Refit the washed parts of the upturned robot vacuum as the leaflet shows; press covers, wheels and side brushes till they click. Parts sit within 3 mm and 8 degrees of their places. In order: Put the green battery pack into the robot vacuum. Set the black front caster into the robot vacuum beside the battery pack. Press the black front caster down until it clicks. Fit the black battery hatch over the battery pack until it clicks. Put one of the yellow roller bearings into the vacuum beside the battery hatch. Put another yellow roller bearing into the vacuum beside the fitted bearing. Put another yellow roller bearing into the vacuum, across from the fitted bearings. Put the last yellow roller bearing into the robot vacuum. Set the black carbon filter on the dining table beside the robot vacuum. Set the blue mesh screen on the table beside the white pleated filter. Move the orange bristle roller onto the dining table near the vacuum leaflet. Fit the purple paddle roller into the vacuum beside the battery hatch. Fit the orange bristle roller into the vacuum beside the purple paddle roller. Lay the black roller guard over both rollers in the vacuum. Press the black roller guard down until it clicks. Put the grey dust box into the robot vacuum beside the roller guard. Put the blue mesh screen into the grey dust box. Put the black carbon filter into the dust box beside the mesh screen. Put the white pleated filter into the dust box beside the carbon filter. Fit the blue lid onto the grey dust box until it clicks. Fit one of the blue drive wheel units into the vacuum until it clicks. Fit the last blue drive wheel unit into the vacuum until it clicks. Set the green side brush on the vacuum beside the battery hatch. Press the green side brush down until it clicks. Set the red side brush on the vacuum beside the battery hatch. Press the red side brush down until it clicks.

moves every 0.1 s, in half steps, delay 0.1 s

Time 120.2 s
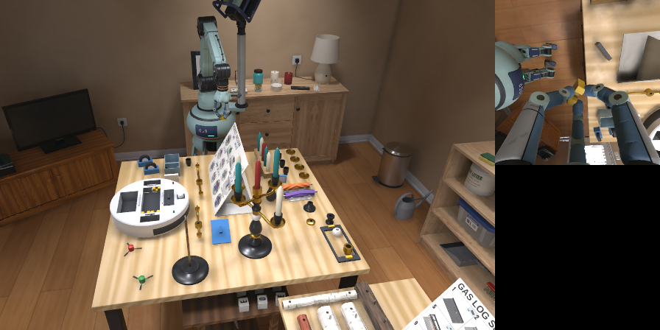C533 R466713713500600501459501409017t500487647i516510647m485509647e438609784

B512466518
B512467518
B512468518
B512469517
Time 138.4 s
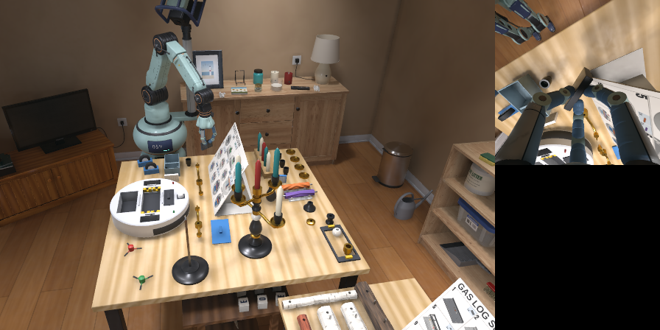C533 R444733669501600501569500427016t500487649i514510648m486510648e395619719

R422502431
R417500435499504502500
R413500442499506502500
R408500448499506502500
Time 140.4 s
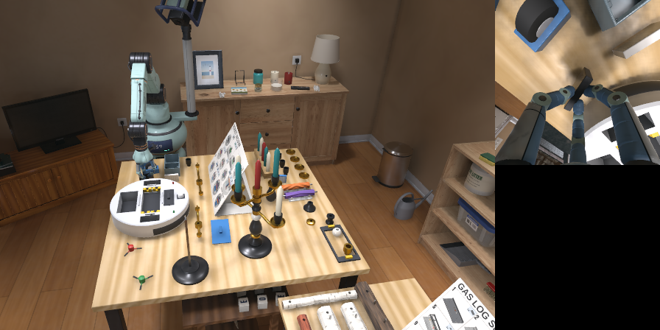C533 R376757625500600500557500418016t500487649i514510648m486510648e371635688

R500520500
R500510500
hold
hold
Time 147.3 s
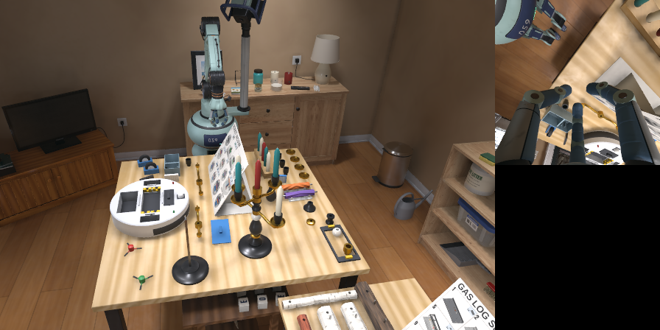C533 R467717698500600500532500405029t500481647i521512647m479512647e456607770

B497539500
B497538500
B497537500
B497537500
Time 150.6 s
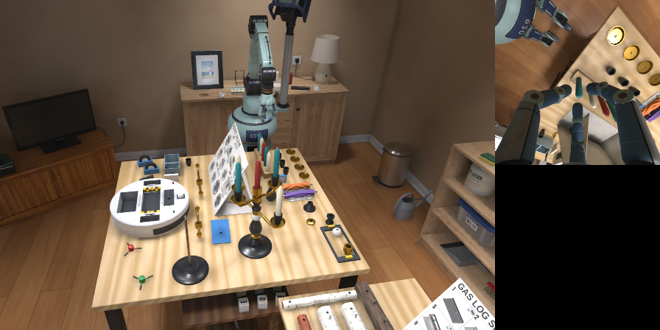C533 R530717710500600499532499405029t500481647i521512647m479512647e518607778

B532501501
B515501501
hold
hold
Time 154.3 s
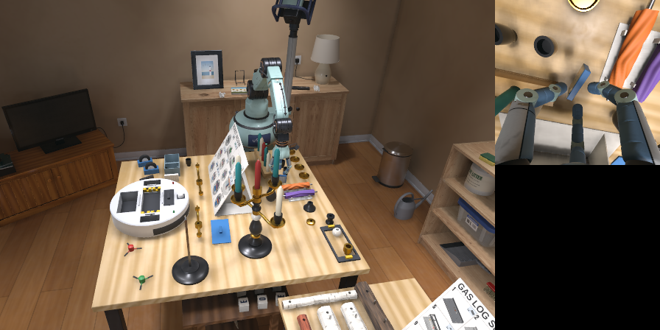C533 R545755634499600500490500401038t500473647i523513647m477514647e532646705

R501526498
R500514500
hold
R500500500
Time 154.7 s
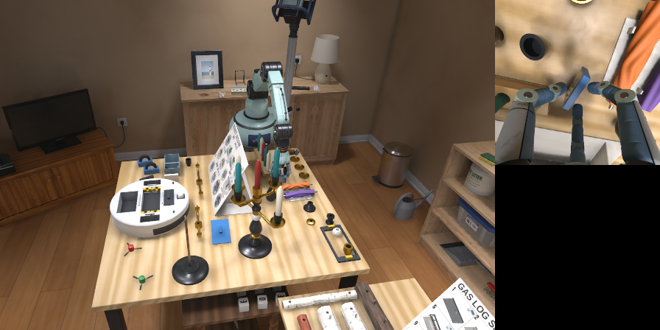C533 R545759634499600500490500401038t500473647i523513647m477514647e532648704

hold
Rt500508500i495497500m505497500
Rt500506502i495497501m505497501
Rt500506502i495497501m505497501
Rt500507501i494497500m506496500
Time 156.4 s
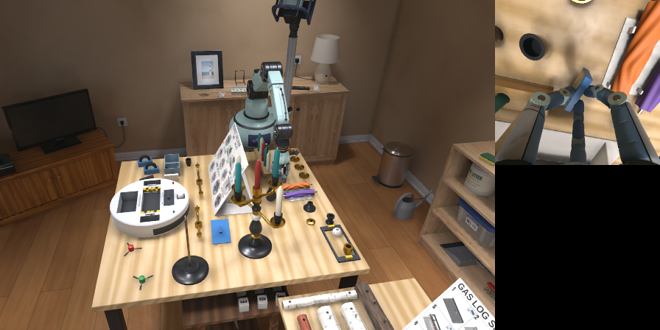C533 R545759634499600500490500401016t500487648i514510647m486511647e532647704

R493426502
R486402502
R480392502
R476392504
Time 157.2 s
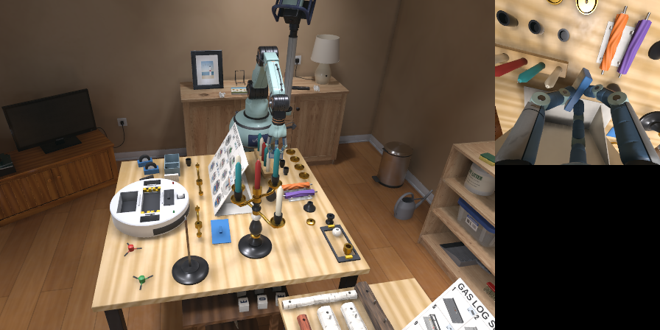C533 R536719638500600499490499401016t500487648i514510647m486511647e525627722

R445454584501506498500
R443466592503514500500
R443476595502524501500
R443478592502530501500
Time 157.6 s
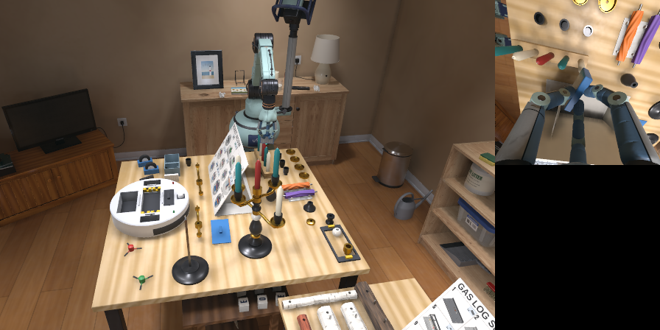C533 R524710656500600499483499401016t500487648i514510647m486511647e520615740

R443480592502534501500
R440482590502538501500
R438484586502540501500
R437486580503538500500
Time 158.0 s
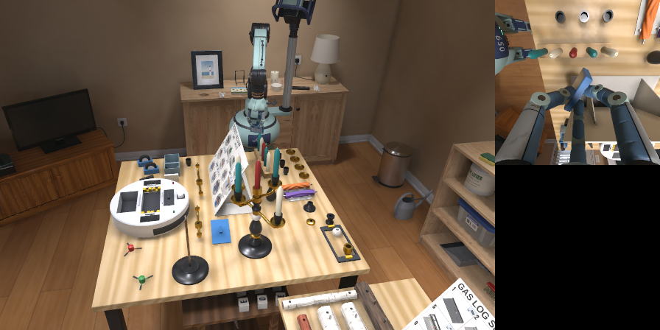C533 R511705676500600499458499409016t500487648i514510647m486511647e517609758

R430490572503538500500
R422496563502540501500
R415510553502540501500
R408524540502540501500
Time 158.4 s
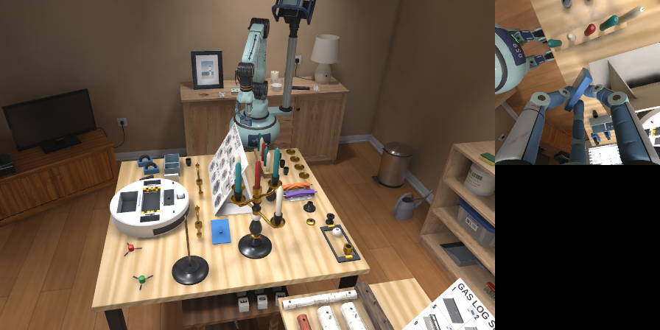C533 R495704691501600499433500425016t500487648i514510647m486511647e517607768

R404536521503538502500
R401546503503538502500
R405550479500534503500
R409552457500530503500
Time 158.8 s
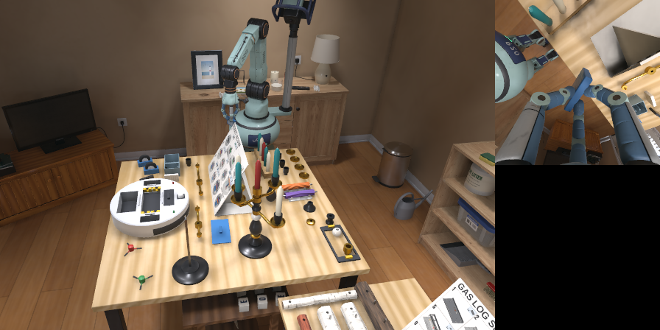C533 R475712695501600500415501447016t500487648i514510647m486511647e510609759

R416550442499522502500
R419550431499512502500
R423548427499506502500
R427548422
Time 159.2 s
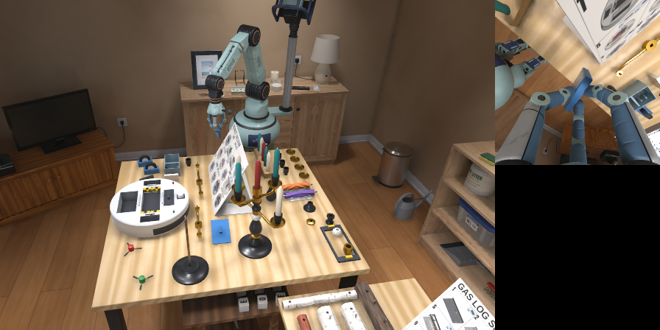C533 R457722682501600500409501459016t500487648i514510647m486511647e497617741

R428546423
R427548422
R432552421
R436558419
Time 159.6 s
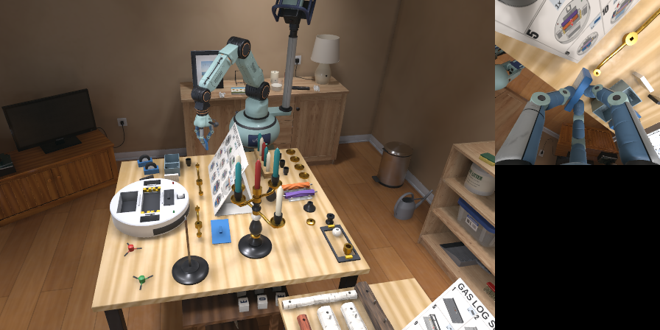C533 R441731666501600500409501459016t500487648i514510647m486511647e485631726

R443564420
R454570423
R468574431
R479574440
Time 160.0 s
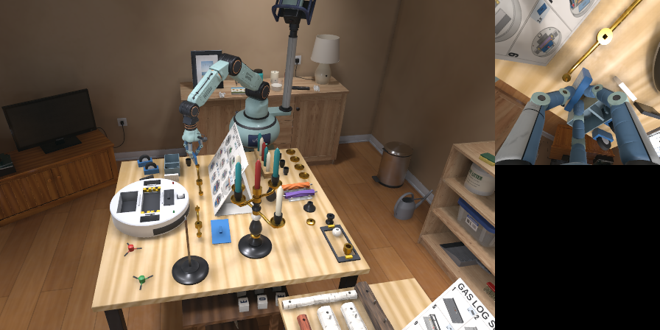C533 R430745649501600501409501459016t500487648i514510647m486511647e475651713

R489564456
R494552472
R497536485
R499524494
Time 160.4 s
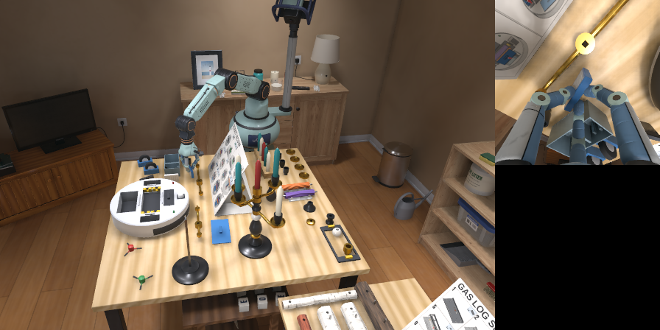C533 R428757641500600500409501459016t500487648i514510647m486511647e472662707

R500512497
hold
hold
hold
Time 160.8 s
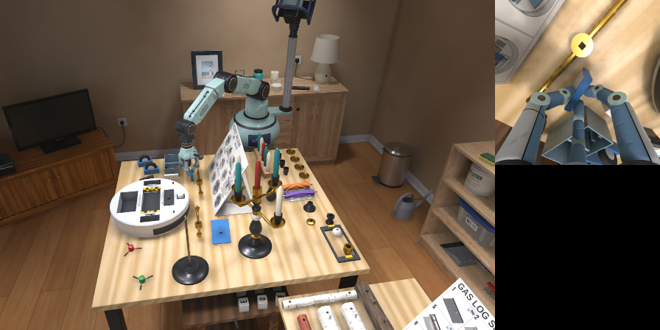C533 R428759640500600500409500459016t500487648i514510647m486511647e472663707

Rt500494499i505503500m495503500
Ri505503499m495503499
Rt500494498
Rt500494498i506503500m494503500
Rt500496500i503501500m497501500
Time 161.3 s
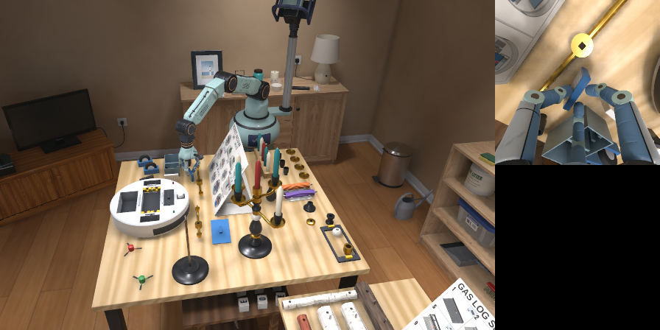C533 R428759640500600500409500459028t500480646i519513647m481513646e472663707

Rt500499501i502500500m498499500
Rt500502501i500499500
Ri500499500
hold
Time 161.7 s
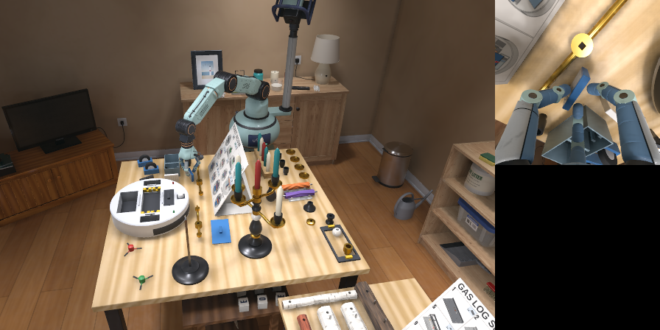C533 R428759640500600500409500459030t500480646i521513647m479513646e472663707

hold
R500478500t500491500i504502500m496502500
R503452502t500480500i513507500m487507500
R514432521t500482500
R529424543i509505500m491505500
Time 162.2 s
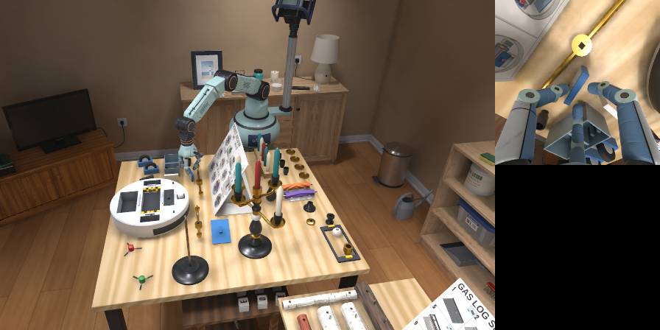C533 R428752641500600499409500459048t500468647i528516647m472516646e474656709

R543426562500494500500
R552438574503488500500
R555446579503482500500
R557448580501476498500
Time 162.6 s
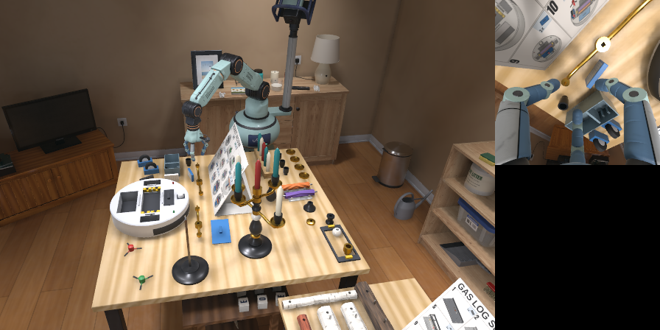C533 R438738655499600499411499454062t500461646i534520647m466520646e483635722

R560448583501472498500
R560448583503470500500
R561448581503468500500
R559448580502466497500
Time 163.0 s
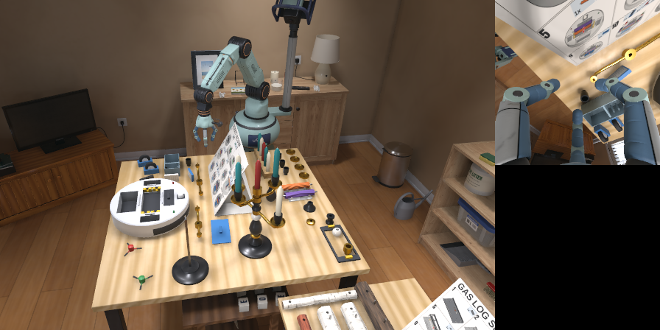C533 R450726673499600499423499436062t500461646i534520647m466520646e495619738

R559450580502464497500
R563452578503462500500
R571452571503462500500
R581454561501462498500
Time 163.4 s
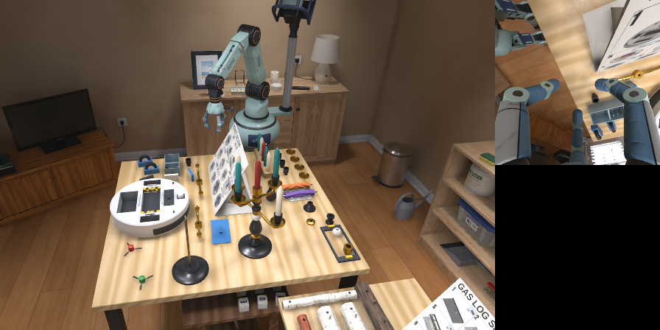C533 R464716690499600499443499418062t500461646i534520647m466520646e508610756

R591460543501462498500
R600466525503460500500
R607476500504462498500
R607486477502462497500
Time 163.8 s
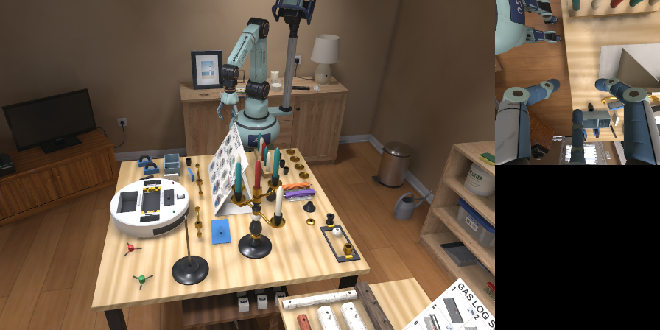C533 R484708698498600499468499405062t500461646i534520647m466520646e517607769

R602496461501464498500
R598500447501464498500
R593506436500466497500
R588510427500468497500
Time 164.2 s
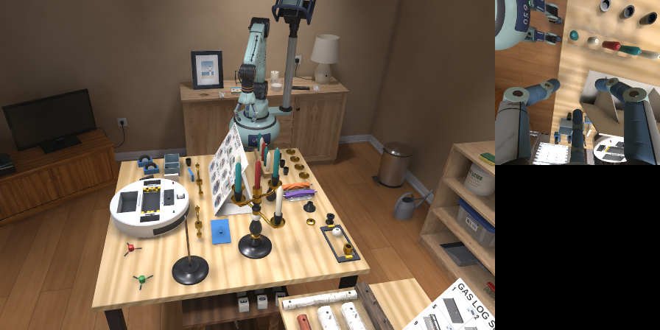C533 R506707689498600500494500400062t500461646i534520647m466520646e518607765

R582518422500470497500
R577524418500472497500
R575530417500476497500
R571536419498480499500
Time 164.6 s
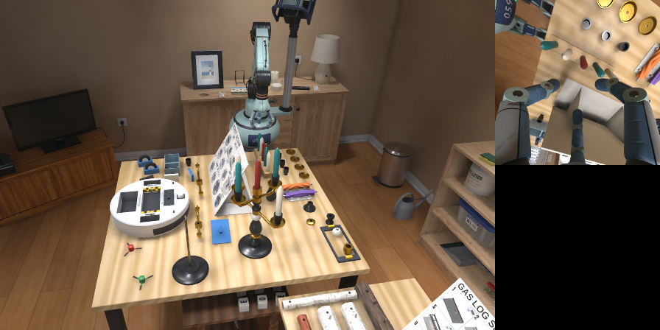C533 R523710672499600501516501401062t500461646i534520647m466520646e521612748

R567542418
R564548418498496499500
R563552417
R561554419
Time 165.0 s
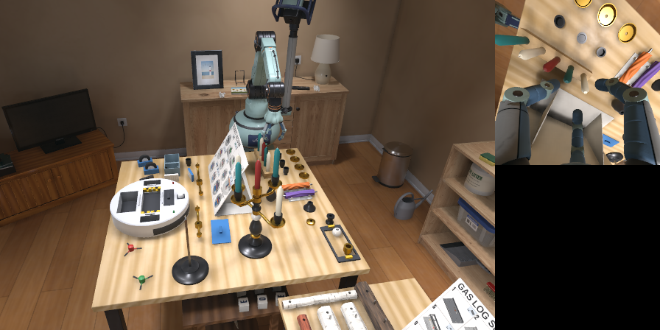C533 R537719655499600501523501403062t500461646i534520647m466520646e527621730

R560558420
R557560420
R556562419
R555566421
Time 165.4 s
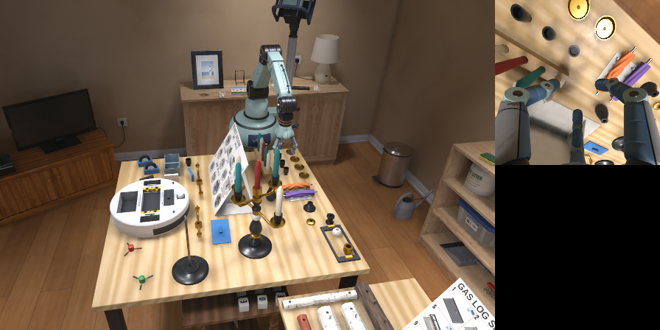C533 R550731638499600501523501403062t500461646i534520647m466520646e534637713

R551572426
R546574432
R537570443
R529560454
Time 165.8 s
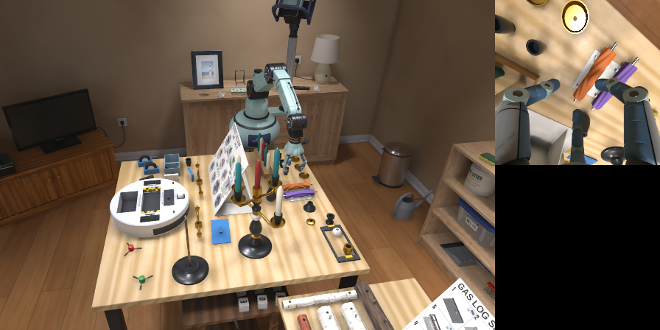C533 R561746623499600501523501403062t500461646i534520647m466520646e540657700

R519544469
R510528485
R505514494
hold
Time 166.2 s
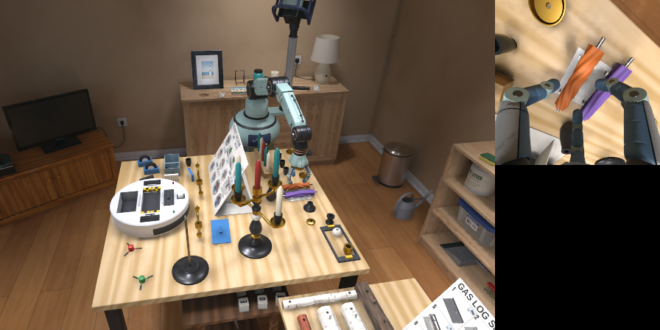C533 R564754617499600500523501403062t500461646i534520647m466520646e542665696

hold
R500502500
hold
hold
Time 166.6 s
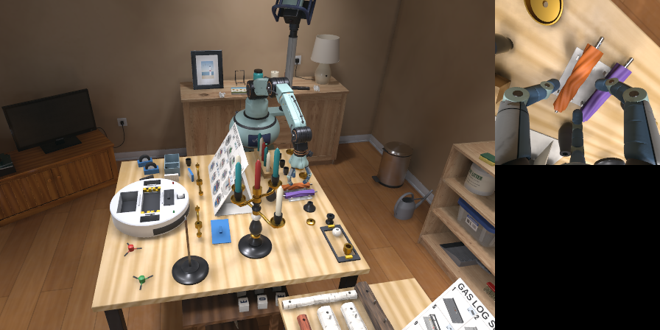C533 R564755617500600500523500403062t500461646i534520647m466520646e542666696

hold
R498520499
R496540499
R497544498
R498532499
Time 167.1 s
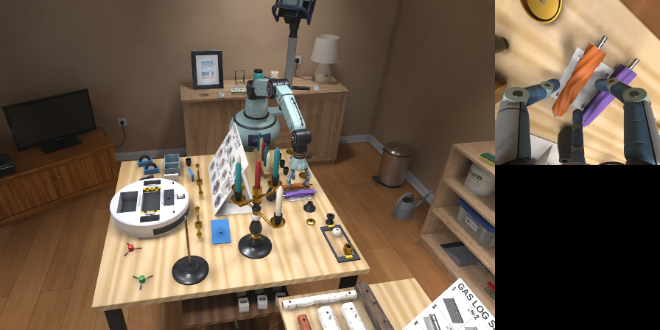C533 R564760617500600500523500403062t500461646i534520647m466520646e542669695

R500518500
R500504500
hold
hold
Rt500507500i495497500m505497500
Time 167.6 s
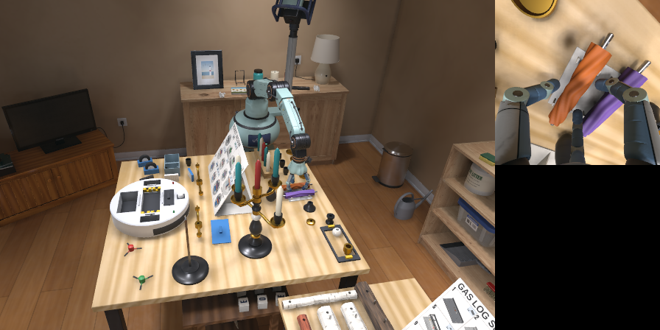C533 R564763617500600500523500403062t500461646i534520647m466520646e542670695

Rt500505501
Rt500505501i495497500
Rt500506501i495497500m505497500
Rt500507500i495497500m505497500
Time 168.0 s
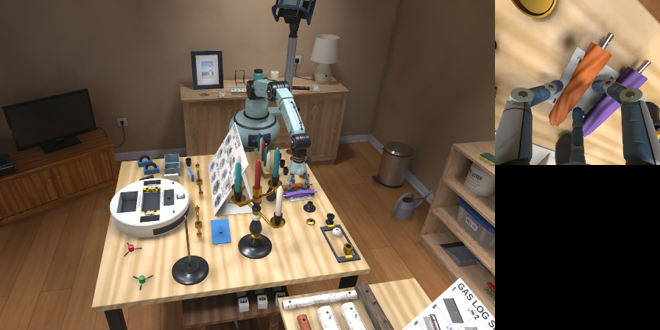C533 R564763617500600500523500403049t500468647i528516647m471517646e542670695

Rt500508500
Rt500508499
Rt500509499i497498499m503498500
Rt500510498i497496499m504496500
Rt500511497i496494498m504495499
Rt500513495i495492498m504493499
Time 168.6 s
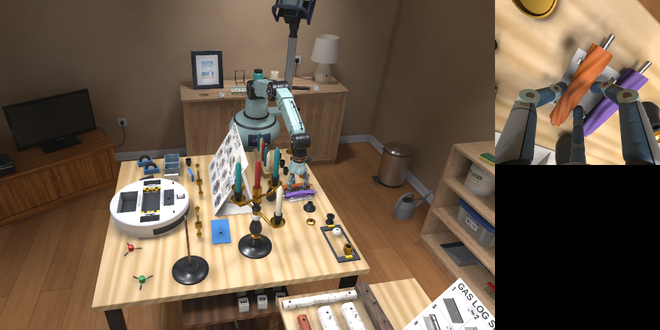C533 R564763617500600500523500403041t500474648i525516647m475516647e542670695

Rt500515494i495491497m504491498
R500498500i495490497m504490497
R500482500
R499458502
R490430513
R480412525
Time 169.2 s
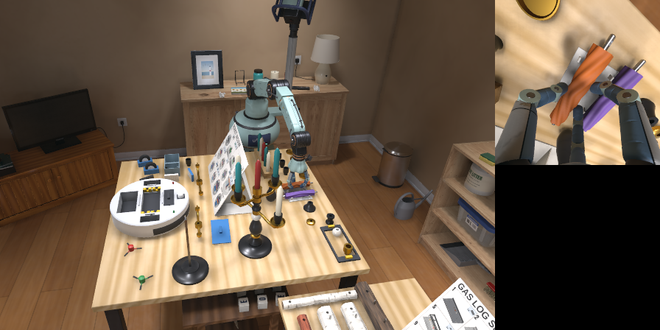C533 R563757617500600500523500403041t500474648i525516647m475516647e541664697

R471404533500502500500
R468404538
R466406540503502500500
R467408542503502500500
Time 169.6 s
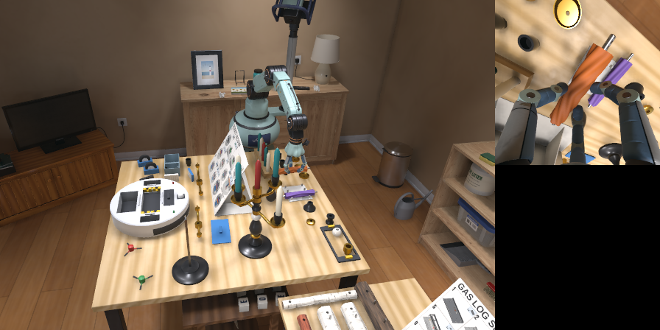C533 R557736625500600499522499402041t500474648i525516647m475516647e536645706

R461418553502504501500
R452430564
R446452575
R443472582503502500500
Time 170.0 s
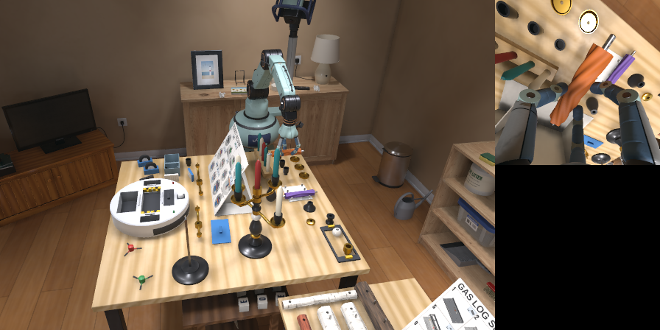C533 R548720637500600499520499402041t500474648i525516647m475516647e530629720

R439484587503504500500
R438494589
R438500591502502501500
R440500590502504501500
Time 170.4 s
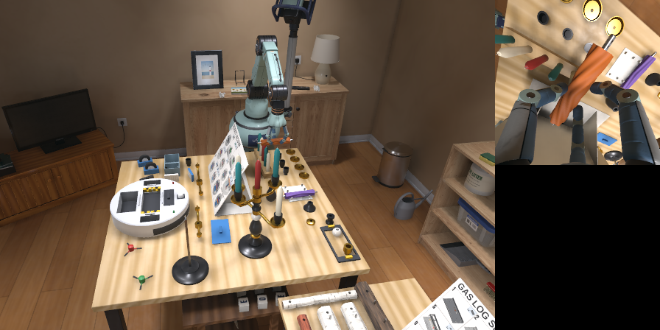C533 R535718656500600500518500402041t500474648i525516647m475516647e524617736

R441500588
R438500589502504501500
R438500586
R435502586502502501500
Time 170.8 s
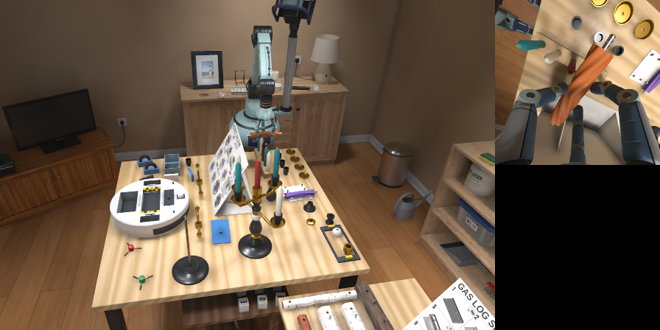C533 R521718675500600499515499401041t500474648i525516647m475516647e519610752

R431502581502502501500
R425500576502504501500
R415500563
R406504548503504500500
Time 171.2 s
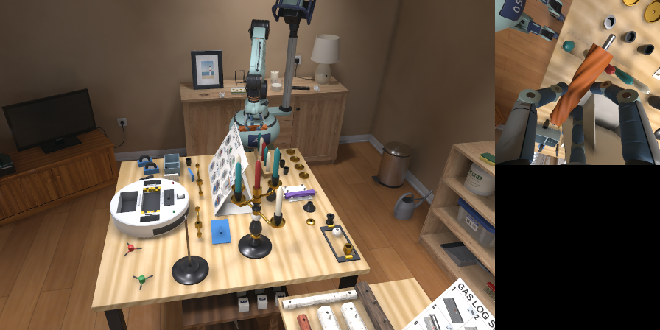C533 R506718692500600499513499401041t500474648i525516647m475516647e517607765

R400512531
R399520512502502501500
R403538497500502503500
R410554488500502503500
